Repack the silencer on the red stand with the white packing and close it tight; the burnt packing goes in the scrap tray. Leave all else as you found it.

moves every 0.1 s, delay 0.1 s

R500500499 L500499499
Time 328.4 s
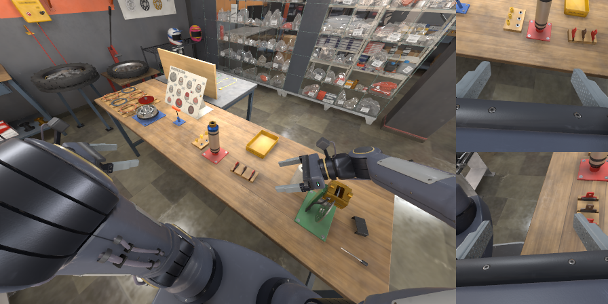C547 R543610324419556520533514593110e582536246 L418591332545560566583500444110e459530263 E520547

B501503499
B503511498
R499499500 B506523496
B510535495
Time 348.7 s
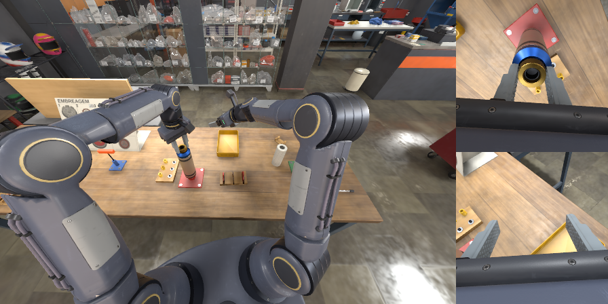C549 R486614402439559552564500576090e544542306 L452617358500600500450500413035e433542283 E488549

L500500499500443500500
L500500499501443500500
L500500499501442500500
L500500499500443500500
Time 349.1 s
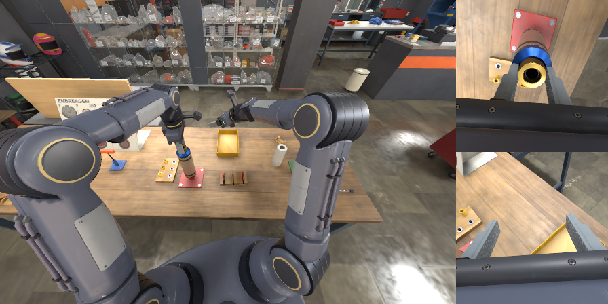C549 R486614402439559552564500576090e544542306 L452617358500600500520500402035e437541282 E488549

L500500499500443500500
L500500499501447500512
L500500499500463500500
L500500499500481500500
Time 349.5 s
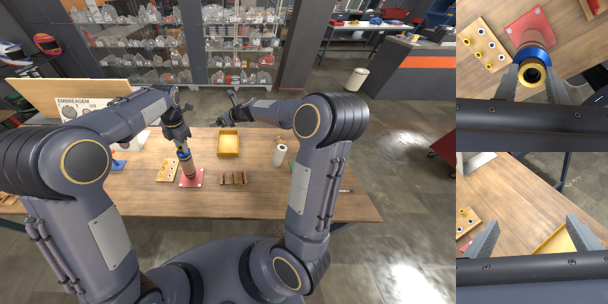C549 R486614402439559552564500576090e544542306 L452617358500600500585500448035e443540282 E488549

hold
L500500499500499500500
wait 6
R500499498
hold
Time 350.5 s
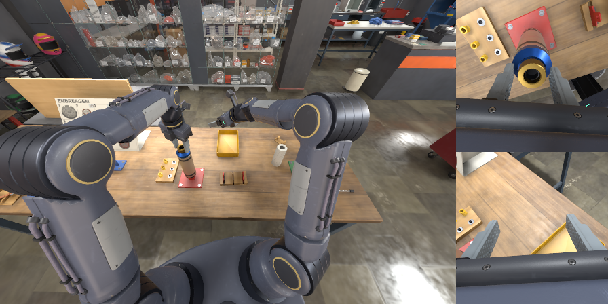C549 R486614402439559552564500576090e544541306 L452617358500600500588500453047e443540282 E488549

hold
hold
L500499499500523500500
L500499499500545500500
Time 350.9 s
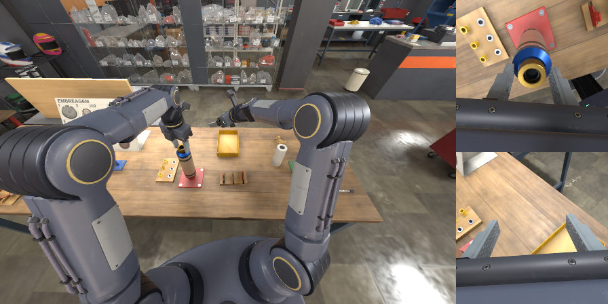C549 R486614402439559552564500576090e544541306 L452617358500600500581500442047e442540282 E488549

L499499499501555500500
L500499498501555500500
L500499498500556500500
L500499499500557500500
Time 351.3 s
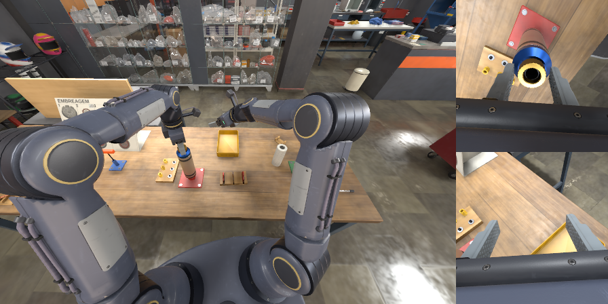C549 R486614402439559552564500576090e544541306 L452617357500600500514500401047e437541282 E488549

R500499499 L500499499500556500500
L500499499500556500500
L500500499500555501500
L500500499500555501500
